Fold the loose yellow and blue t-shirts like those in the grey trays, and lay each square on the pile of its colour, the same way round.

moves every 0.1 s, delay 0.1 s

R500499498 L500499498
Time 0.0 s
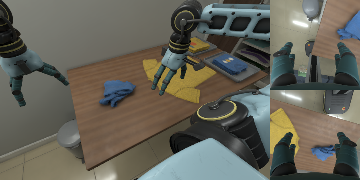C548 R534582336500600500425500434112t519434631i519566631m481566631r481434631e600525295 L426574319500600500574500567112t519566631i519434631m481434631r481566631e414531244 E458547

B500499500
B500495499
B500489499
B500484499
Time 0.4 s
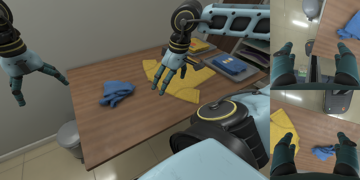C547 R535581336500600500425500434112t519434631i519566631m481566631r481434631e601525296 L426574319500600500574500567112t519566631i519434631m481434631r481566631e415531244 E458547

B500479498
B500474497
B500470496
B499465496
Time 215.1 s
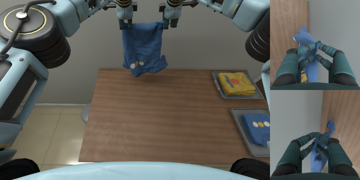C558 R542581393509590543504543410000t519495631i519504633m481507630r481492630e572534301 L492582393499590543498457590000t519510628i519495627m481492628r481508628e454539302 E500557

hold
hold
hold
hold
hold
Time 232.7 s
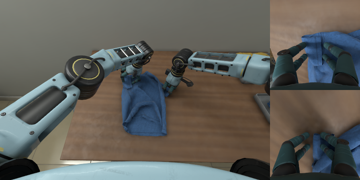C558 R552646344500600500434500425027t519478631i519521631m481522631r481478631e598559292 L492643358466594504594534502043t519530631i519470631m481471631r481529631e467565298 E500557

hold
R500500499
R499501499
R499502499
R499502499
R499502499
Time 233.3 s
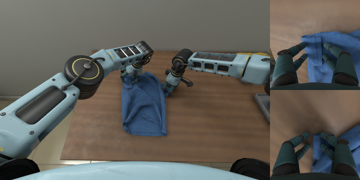C558 R552646344500600500434500425027t519478631i519521631m481522631r481478631e598559292 L492643358466594504594534502043t519530631i519470631m481471631r481529631e467565298 E500557

R500502499
Rm500501501
hold
Ri500501500
hold
L499499499
Rm500501501
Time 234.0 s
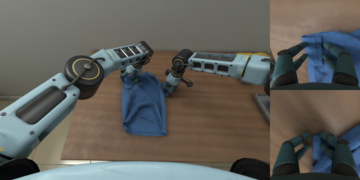C558 R552647344499600500434499425027t519478631i519522631m481521631r481478631e598560293 L492643359466594505594534502043t519530631i519470631m481471631r481529631e467565298 E500557

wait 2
Ri500499500m500500501r500501500
Rt500506498i500490497m500490497r500511496
Rt500501500i500499500m500499500r500502500
Rt500508498i500487496m500487496r500513496
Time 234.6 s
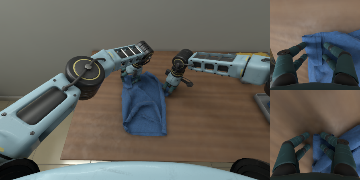C558 R552647344499600500434499425021t519481630i519518630m481518630r481483630e598560293 L492643359466594505594534502043t519530631i519470631m481471631r481529631e468565298 E500557

Rt500501501i500500501m500500501r500499501
Rt500507498i500489497m500489497r500511497
Rt500498501i500503502m500503502r500497502
R499501499t500504499i500493498m500494499r500507498
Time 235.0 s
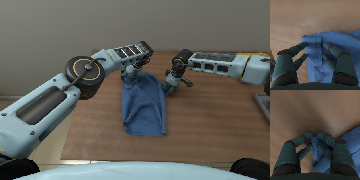C558 R552647344499600500434499425010t519486629i519511629m481512629r481489629e598560292 L492643359466594504594534502043t519530631i519470631m481471631r481529631e467565298 E500557

R499501499t500508497i500488495m500489496r500512495
Rt500507498i500491497m500492497r500509496
R499501499t500502500i500497500m500497500r500503500
R499501499t500499502i500502502m500499501r500501501
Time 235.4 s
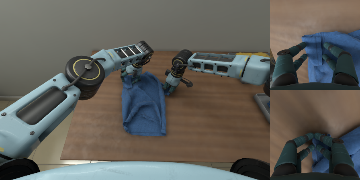C558 R552647344499600500434500425001t519489630i519506628m481509629r481492629e598560293 L492643359466594505594534502043t519530631i519470631m481471631r481529631e467565298 E500557

Rt500498501i500503502m500501501r500500501
R499502499t500499501i500503502m500501501r500499501
Ri500503501
Rt500499501i500504502m500503502r500498501
Rt500498501i500503502m500504502
R500501499t500501500i500497500m500499501r500504499
Rt500505498i500492497m500494498r500509496
R500502499i500492497r500509496
Rt500507498i500491496m500491497r500511495
Rt500511495i500484491m500483492r500520490
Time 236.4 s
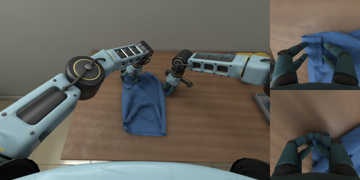C558 R552647344499600500434500425000t519493629i519503628m481508629r481493630e598560293 L492643359466594505594534502043t519530631i519470631m481471631r481529631e468565298 E500557

Rt500517491i500476484m500474484r500528482
Rt500521487i500470478m500468478r500534475
Rt500521487i500470477m500467477r500535474
hold
hold
Rm500467476
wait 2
L497499498
L494499498
L491499498
L489499498
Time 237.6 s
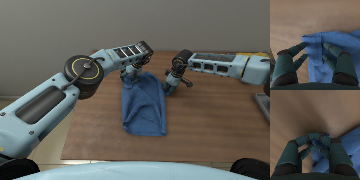C558 R552647344499600500434500425000t519493628i519503628m481508629r481493630e598560293 L492643358466594505594534502043t519530631i519470631m481471631r481529631e465564299 E500557

L489499498
L489500498
L489499499500499500500
L489499499
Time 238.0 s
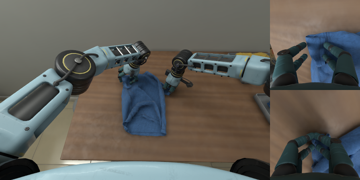C558 R552647344499600500434500425000t519493628i519503628m481508629r481493630e598560293 L488643358466594505594534502043t519530631i519470631m481471631r481529631e460562301 E500557

L490499499
L491500499
hold
hold
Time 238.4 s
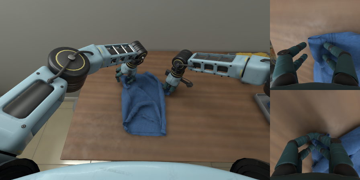C558 R552647344499600500434500425000t519493628i519503628m481508629r481493630e598560293 L485643358466594504594534503043t519530631i519470631m481471631r481529631e457561302 E500557

hold
L499499498
hold
hold
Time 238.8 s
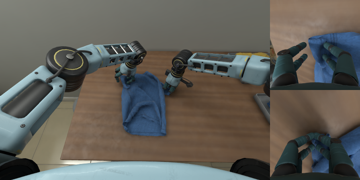C558 R552647344499600500434500425000t519493628i519503628m481508629r481493630e598560293 L485643358466594504594534503043t519530631i519470631m481471631r481529631e457561302 E500557

hold
L497500499
L495500498
L491500498
L487500497
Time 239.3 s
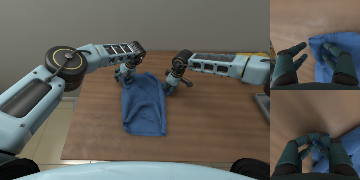C558 R552647344499600500434500425000t519493628i519503628m481508629r481493630e598560293 L484643358466594504594534503043t519530631i519470631m481471631r481529631e455561303 E500557

L484501496
L482501495
L480501495500501500500
L479500495
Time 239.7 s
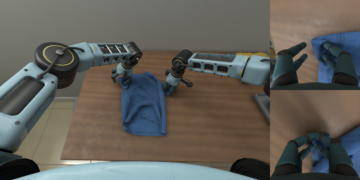C558 R552647344499600500434500425000t519493628i519503628m481508629r481493630e598560293 L479643357466594505594534503043t519530631i519470631m481471631r481529631e449558304 E500557

L479500495
L479500495
L479500495
L479501495
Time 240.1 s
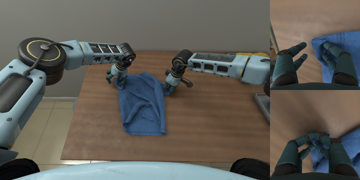C558 R552647344499600500434500425000t519493628i519503628m481508629r481493630e598560293 L472643356466594505594534502043t519530631i519470631m481471631r481530631e441556304 E500557

L480500495
L480500495r500501500
L480500495
L480500495
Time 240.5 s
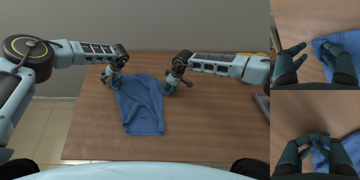C558 R552647344499600500434500425000t519493628i519503628m481508629r481493630e598560293 L465643354466594505594534502043t519530631i519470631m481471631r481530631e435554304 E500557

L480500494
L480500495
L481500495r500499501
L484500496
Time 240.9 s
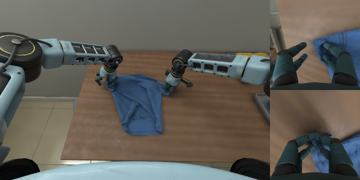C558 R552647344499600500434500425000t519493628i519503628m481508629r481493630e598560293 L458643353466594505594534502043t519530631i519470631m481471631r481531631e429552303 E500557

L488500496
L491500497
hold
L497500499r500498500
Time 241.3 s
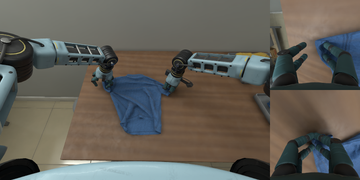C558 R552647344499600500434500425000t519493628i519503628m481508629r481493630e598560293 L454643352466594505594534502043t519530631i519470631m481471631r481531632e426552303 E500557

Lr500498499
hold
hold
hold
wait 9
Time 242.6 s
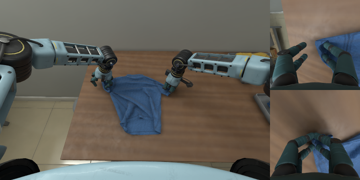C558 R552647344499600500434500425000t519493628i519503628m481508629r481493630e598560293 L454643352466594505594534502043t519530631i519470631m481471631r481530631e426552303 E500557

Lr500501500
hold
hold
Lr500500501
hold
hold
hold
hold
hold
hold
Lr500500499
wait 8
Lr500500501
hold
hold
hold
hold
L497500499
L494500498
L490500496
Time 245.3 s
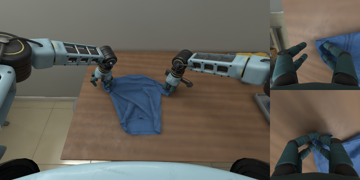C558 R552647344499600500434500425000t519493628i519503628m481508629r481493630e598560293 L453643351466594505594534502043t519530631i519470631m481471631r481530632e425552302 E500557

L487500495
L486500494r500499499
L485500494e488504496
L486500494e487504496
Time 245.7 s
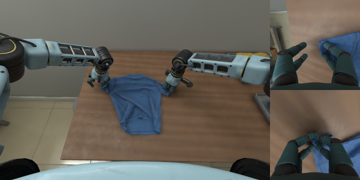C558 R552647344499600500434500425000t519493628i519503628m481508629r481493630e598560293 L448643350466594505594534502043t519530631i519470631m481471631r481530631e421551301 E500557

L485500495
L485500495
L485499495
L487499495499500501500r500501500
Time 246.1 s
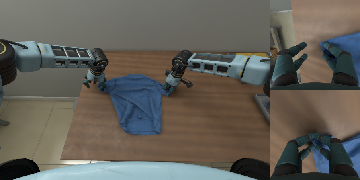C558 R552648344499600500434500425000t519493628i519503628m481508629r481493630e598560293 L443644348466594505594534502043t519530631i519470631m481471631r481529631e416551299 E500557

L491499496
L495500497
hold
L499500499
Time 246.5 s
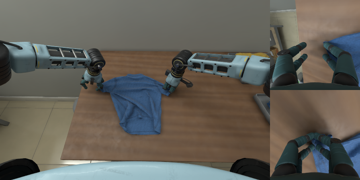C558 R552648344499600500434500425000t519493628i519503628m481508629r481493630e598560293 L441644347465594504594535502043t519530631i519470631m481471631r481530631e415551299 E500557

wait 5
R500499499t500518489i500474480m500470480r500532477
R500496499t500507496i500489492m500485492r500516490
R500496499t500492502i500509502m500504501r500495500
Rt500487502i500517503m500512502r500487501
Rm500514503r500486502
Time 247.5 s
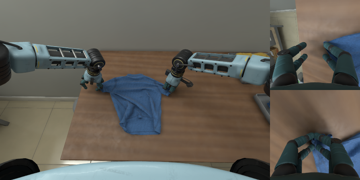C558 R552647344500600500434500425000t519490629i519506628m481509629r481491629e599559292 L441644347465594504594535502043t519530631i519470631m481471631r481530631e415551298 E500557

Rt500493501
Rm500505501r500496501
Rm500501500
Rt500499501i500502501m500501500r500499500
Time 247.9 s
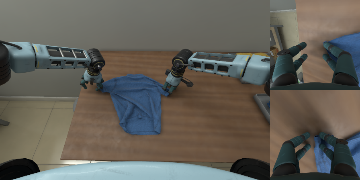C558 R552647344500600500434500425023t519480631i519519631m481520631r481480631e599559292 L441644347465594504594535502043t519530631i519470631m481471631r481530631e415551298 E500557

R500496499i500502500 L498498498
R500491499t500498500i500502500 L494496496501499499500
R500484499t500498500i500502500m500502500r500499500 L490493494
R499479499t500499500i500501500m500501500 L486491492501499498500
R499479499500498500500t500499500i500502500m500502500r500498500 L488490492
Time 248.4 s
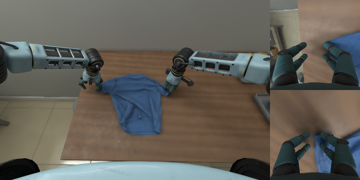C558 R552643344500600500434500425027t519478631i519521631m481522631r481478631e600558292 L438642346466594504594534503043t519530631i519470631m481471631r481530631e411549296 E500557

R500481499500495500500t500499500 L492490493500500498500
R500484498500491500500 L498489493500500498500
R499486496500488500500 L501488493500500497500
R498486494500485500500 L503487492499500497500
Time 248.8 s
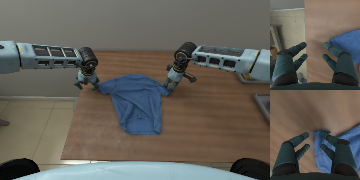C558 R552637344500600500440500420030t519477631i519523631m481523631r481477631e601555291 L436639344468595505595531503043t519530631i519470631m481471631r481530631e407547294 E500557

R498485492500483500500 L504486491499500497500
R497485490500481500500 L505485491499500497500
R496486487500480500500 L506485490499500497500i500501500r500499500
R495487484500479500500 L507485490499500496500
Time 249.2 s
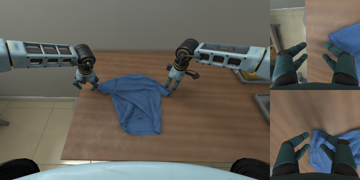C558 R551632341500600500457500410030t519477631i519523631m481523631r481477631e603553290 L438634341472596504596528502043t519530631i519470631m481471631r481530631e404544292 E500557

R495488483500479500500 L508486490499500496500t500499500m500501500
R495489481500479500500 L509487489499500496500
R494490480500479500500t500499500i500501500m500501500 L509488489499499497500
R494491479499479500500 L509488489499499497500
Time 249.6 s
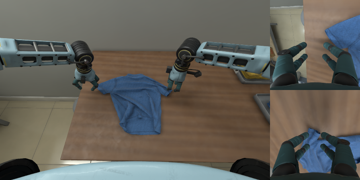C558 R549628336500600501482501402030t519477631i519523631m481523631r481477631e606551288 L441629338476597503597523502042t519529631i519471631m481471631r481529631e402542290 E500557

R493492479499479500500 L510490489498500497500
R493494478499479500500 L510491489498500496500
R493495478500479500500e503495497 L511493488499500496500
R493496478500479500500 L511494487499500496500
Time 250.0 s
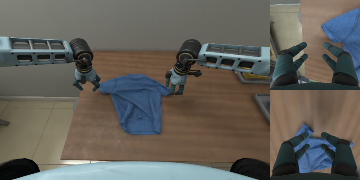C558 R547626329500600500507500400032t519476631i519524631m481524631r481477631e608550286 L444626334480598501598520502041t519529631i519471631m481471631r481529631e400541289 E500557

R493496479500479500500r500499500 L512495487499500497500t500499500i500501500m500501500
R494498479500479500500 L512497486499500497500t500497500i500504500m500504500r500496500
R494499480500479500500 L513498486499500497500t500494498i500509498m500509498r500491498
R494500481499479500500 L513499485500500497500t500500499i500500501m500499500r500499500
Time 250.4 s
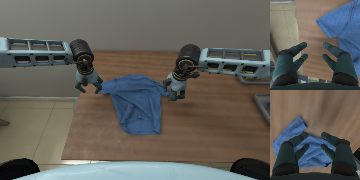C558 R544625322500600501532501405032t519476631i519524631m481524631r481476631e609550285 L448626330484599500599516502038t519527631i519473631m481473631r481528631e400541288 E500557

R493500481499479500500 L514499485500500497500t500502500i500498500m500498500
R493500481499479500500 L514500484500500497500t500503501
R492500480500479500500 L515500483500500497500i500498500r500502501
R492501480500479500500 L516501482500500497500
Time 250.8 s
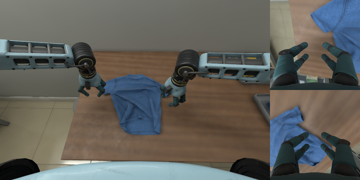C558 R542625315500600500555500417032t519476631i519524631m481524631r481476631e609550285 L453626325487599500599513502038t519528631i519473631m481473631r481527631e399542288 E500557

R492501480500479500500 L517501481500500497500t500499500
R492502479500479500500 L519501481500500497500
R492502479500479500500e498497502 L520502480500500497500
R492503479500479500500 L520502480499500497500e508498505
